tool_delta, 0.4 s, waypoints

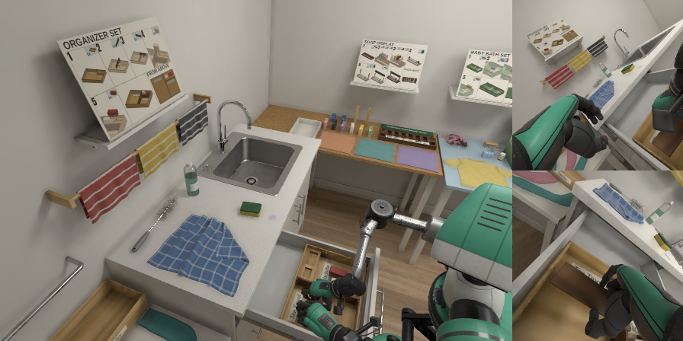R 242 1102 628, 0 100 0, -86 0 50, 27, tips 16 18 107, 16 77 108, 6 45 64, -10 42 57, -22 42 52. L 167 922 483, -32 87 38, 56 49 -67, 29, tips 14 -25 124, 23 -69 126, 7 -69 125, -10 -40 67, -22 -39 60. Base. Camera 1164, 1 59 81, 100 -1 0

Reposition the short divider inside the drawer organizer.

R461518427530502511485t500502499i501495499m500500500r500500501l500500500 L560450530514496493499t500500500i500500500m500500500r500500500l500499500 B500500500
